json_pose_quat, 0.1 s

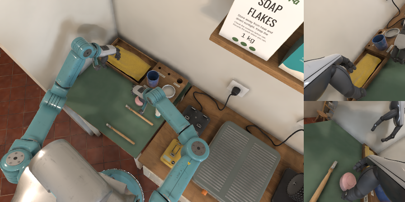R 564 -9 37, 0 0 -100, 50 87 0, 73, tips 15 4 125, 21 91 126, 4 93 126. L 651 174 163, -1 1 -100, -90 43 1, 62, tips 15 -8 124, 21 -85 125, 4 -86 125. Base. Camera 154 -203 1106, 37 11 -92, 35 -93 3
{"right": {"position": [0.564, -0.009, 0.037], "rotation": [0.001, -0.260, -0.966, -0.001], "gripper": 0.073, "thumb": [0.015, 0.004, 0.125], "index": [0.021, 0.091, 0.126], "middle": [0.004, 0.093, 0.126]}, "left": {"position": [0.651, 0.174, 0.163], "rotation": [0.001, 0.532, -0.847, -0.004], "gripper": 0.062, "thumb": [0.015, -0.008, 0.124], "index": [0.021, -0.085, 0.125], "middle": [0.004, -0.086, 0.125]}, "base": [0.000, 0.000, 0.000]}

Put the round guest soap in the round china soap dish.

{"right": {"position": [0.564, -0.009, 0.026], "rotation": [-0.001, -0.260, -0.966, 0.003], "gripper": 0.069, "thumb": [0.015, 0.005, 0.125], "index": [0.021, 0.090, 0.126], "middle": [0.004, 0.089, 0.126]}, "left": {"thumb": [0.015, -0.009, 0.124]}}
